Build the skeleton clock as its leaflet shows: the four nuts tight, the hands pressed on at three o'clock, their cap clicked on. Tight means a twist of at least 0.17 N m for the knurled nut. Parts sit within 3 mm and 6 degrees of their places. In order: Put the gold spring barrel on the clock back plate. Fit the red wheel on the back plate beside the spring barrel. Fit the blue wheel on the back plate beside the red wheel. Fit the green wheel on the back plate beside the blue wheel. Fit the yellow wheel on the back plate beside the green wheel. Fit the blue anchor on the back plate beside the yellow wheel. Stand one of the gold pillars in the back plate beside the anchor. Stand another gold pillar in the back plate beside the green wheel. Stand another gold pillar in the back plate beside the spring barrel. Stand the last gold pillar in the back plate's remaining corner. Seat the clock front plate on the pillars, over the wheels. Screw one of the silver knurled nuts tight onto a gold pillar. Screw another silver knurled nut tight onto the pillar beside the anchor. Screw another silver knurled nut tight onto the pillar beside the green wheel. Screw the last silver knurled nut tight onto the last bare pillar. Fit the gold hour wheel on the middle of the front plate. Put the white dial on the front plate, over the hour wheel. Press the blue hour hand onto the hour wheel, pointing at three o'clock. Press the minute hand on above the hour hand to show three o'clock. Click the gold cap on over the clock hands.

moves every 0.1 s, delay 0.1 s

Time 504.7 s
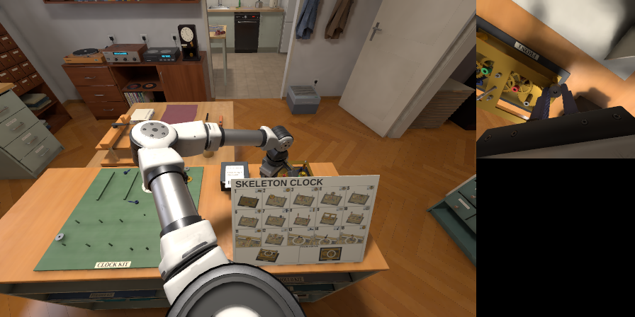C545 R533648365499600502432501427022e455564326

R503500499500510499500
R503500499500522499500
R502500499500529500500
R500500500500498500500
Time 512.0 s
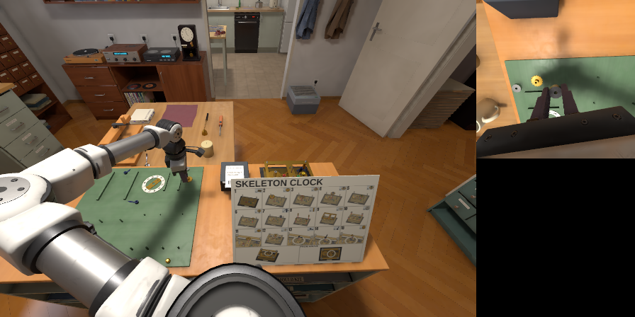C545 R448641367500600500525500403022e419559284

R553491511500481500500
R554497511500481500500
R554499511500481500500
R554500511500481500500
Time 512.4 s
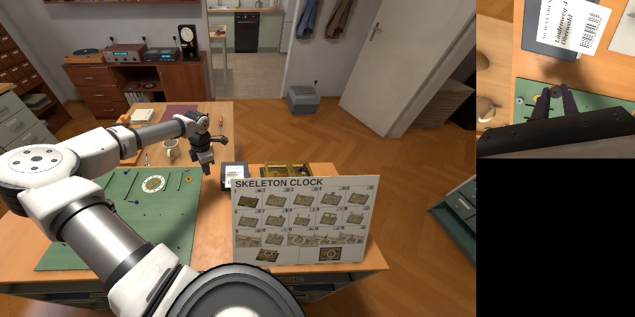C545 R470638372500600500551500414022e426554295

R554500512500481500500
R554500512500481500500
R554500512500481500500
R554500511500481500500
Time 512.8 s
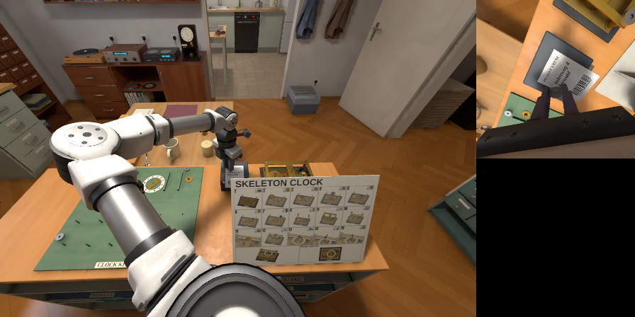C545 R493638377500600500572500431022e436553308

R554500511500480500500
R554500511500480500500
R554500512501481500500
R554500512501481500500
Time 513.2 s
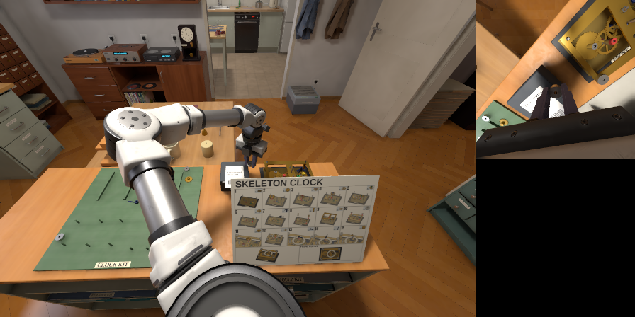C545 R518638382500600500590500456022e455554323

R554500512500481500500
R554500511500481500500
R554501511500481500500
R554501512501481500500
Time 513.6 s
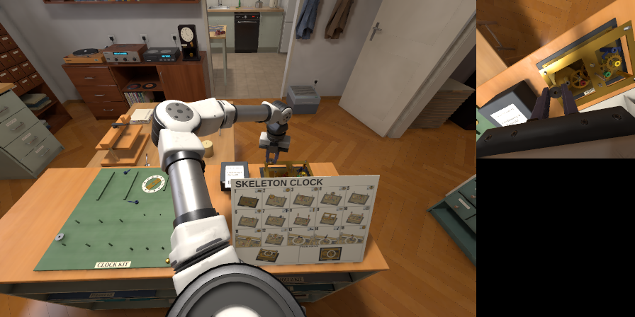C545 R538638386500600500598500479022e468555330

R554500512501481501500
R554500511501481501500
R553501511500482500500
R548502511500483500500
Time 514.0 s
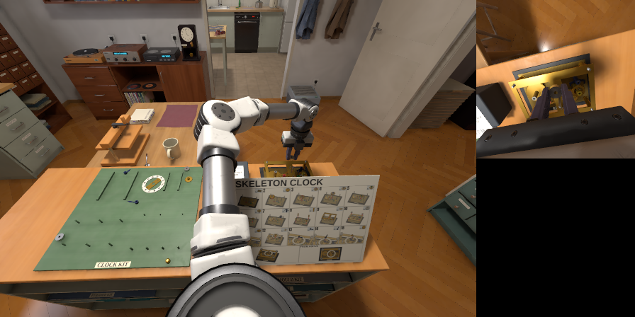C545 R563638392499600501600500509022e494559337

R542504510501485500500
R529508506501489500500
R516512503501493500500
R506510502500496500500
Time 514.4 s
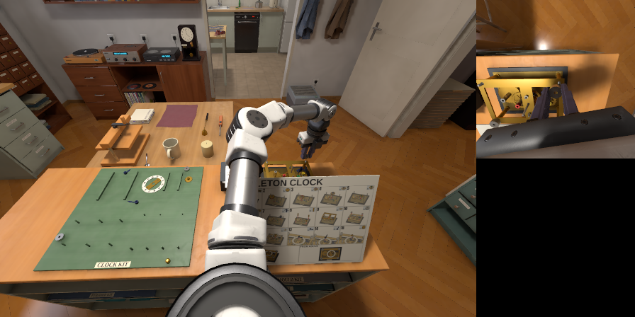C545 R575640395499600501597500525022e507563337

R503506501
hold
hold
hold
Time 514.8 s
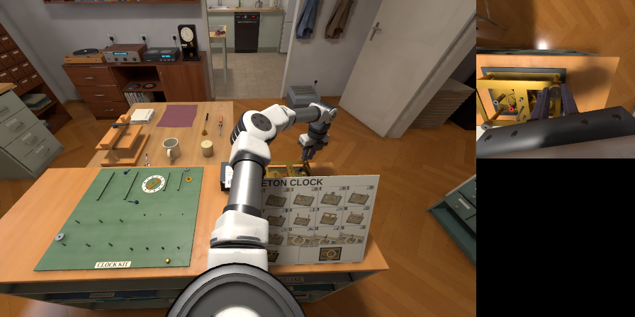C545 R576642395499600501596500527022e509565337

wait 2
R500500500
R501502500501500500500
R501504500
R501505500
R500506500
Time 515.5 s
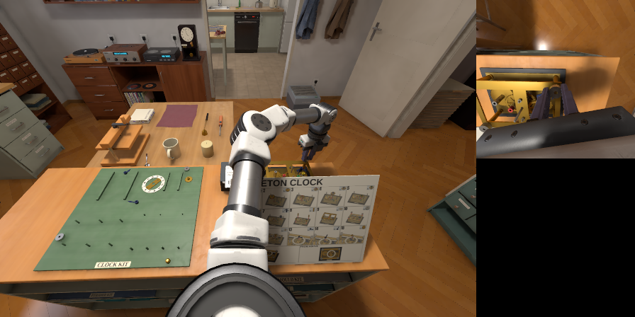C545 R577643395499600502596500527022e509566337

R500506500
R500506500
hold
R500500500
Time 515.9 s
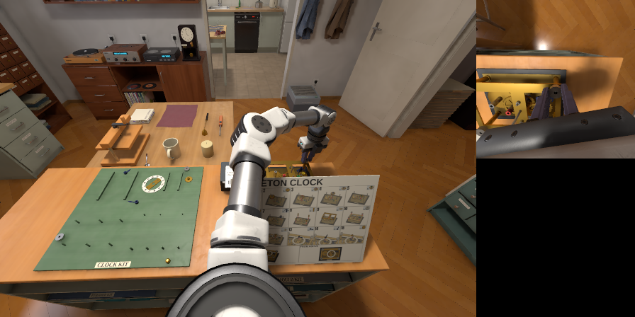C545 R577646395499600502596500527022e510567338

hold
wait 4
R500500500500504500500
R500500501500523500500
R500500501500544500500
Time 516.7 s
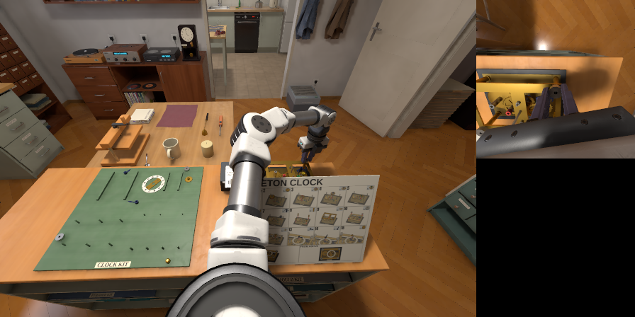C545 R577646395499600502597500526022e509567337

R500500501500555500500
R500500501500558500500
R500500501500558500500
R500500501500558500500
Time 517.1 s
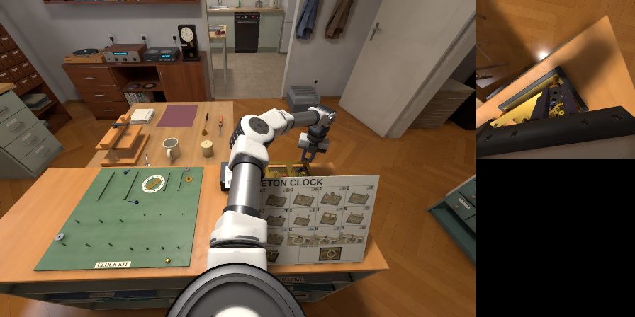C545 R577646395499600502585502448022e508569338

R500500501500558500500
R500500501500558501500
R500500501500558501500
R500500501500558500500
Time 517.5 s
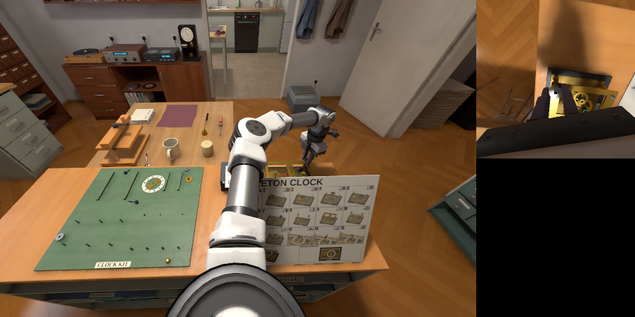C545 R577646395500600502530502405022e508571338

R500500501500558500500
R500500501500558500500
R500500501500558500500
R500500502500558501500
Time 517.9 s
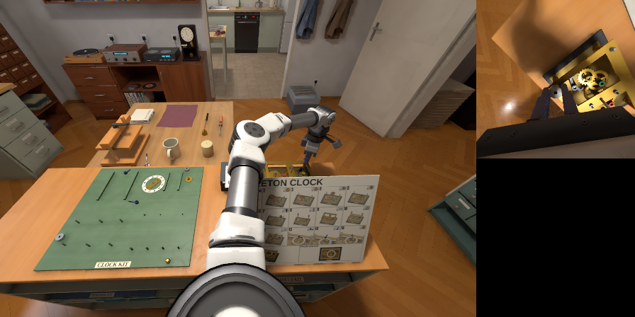C545 R577646395500600502450502413022e507573338

R500500502500558501500
R500500502500558500500
R500500502500558500500
R500500502500558500500
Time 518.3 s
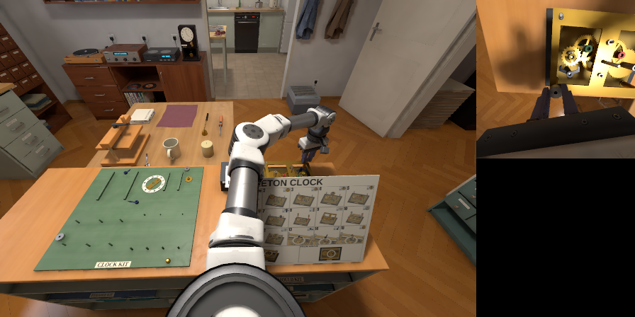C545 R577646395500600502402500478022e507574338

R500500502500558500500
R500500502500554500500
R500499502500535500500
R500499502501514500500
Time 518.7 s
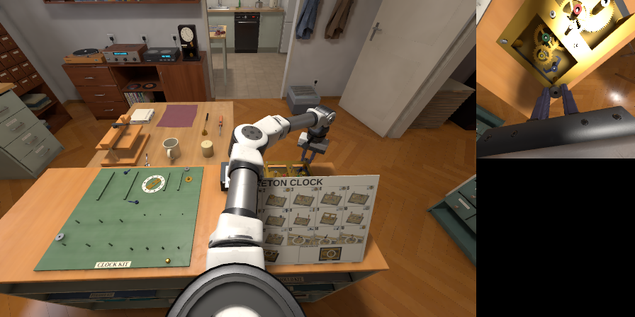C545 R577646395500600501421499561022e507576338

hold
hold
R500500500500500500500
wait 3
R500500500500500500510
R500500500500500500509
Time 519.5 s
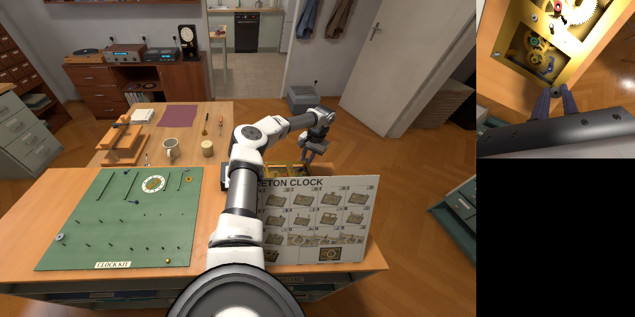C545 R577646395499600501425499566022e507576338

hold
hold
R500500500500498500500
R500500501501481500500
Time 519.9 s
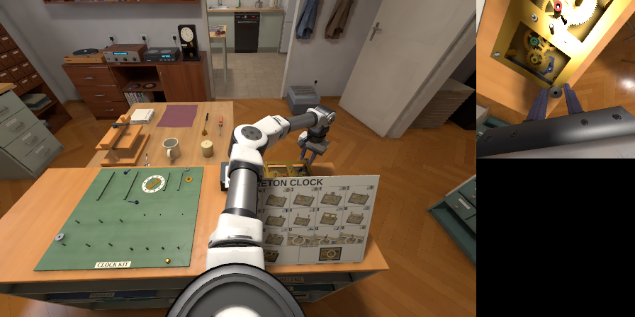C545 R577646395499600501425499566031e507576338

R500500502501459500500
R500500501500446500500
R500500500500443500500
R500500500500442500500
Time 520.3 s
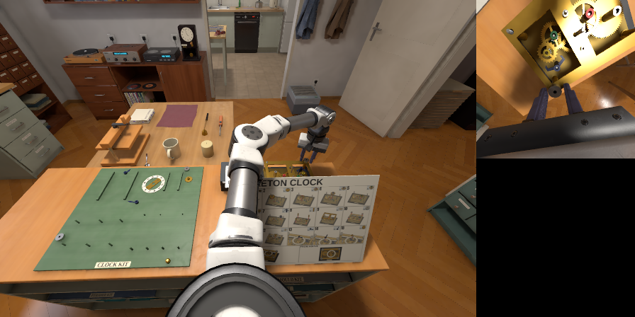C545 R577646395499600502403499524031e507575338

R500499500500442500500
R500499500500442500500
R500500500500443500500
R500500500501443500500
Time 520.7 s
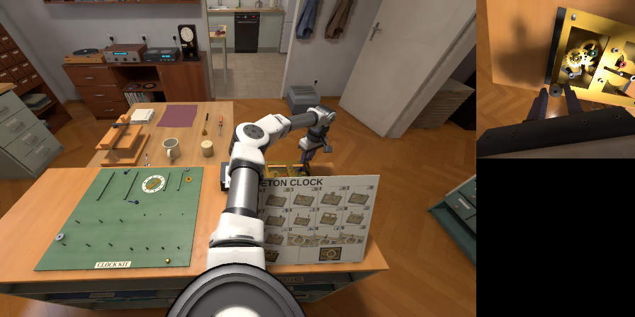C545 R577646395499600502423500437031e508574338

R500500500501442500500
R500500500500442499500
R501500500500442499500
R500500500500442500500
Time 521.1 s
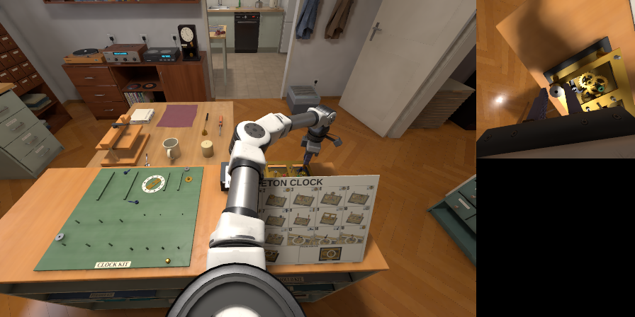C545 R577646395499600502483502401031e508573338

R500500499500442500500
R500500500501443500500
R500500500501443500500
R500500500500442500500
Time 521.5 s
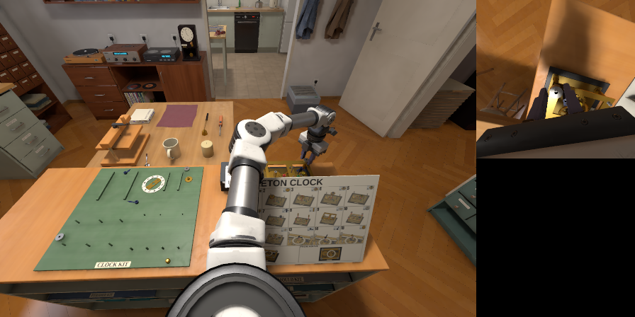C545 R577646395499600502561502421031e508572338

R500501500500442500500
R500500500500442500500
R500500500500442500500
R500500500501442500500
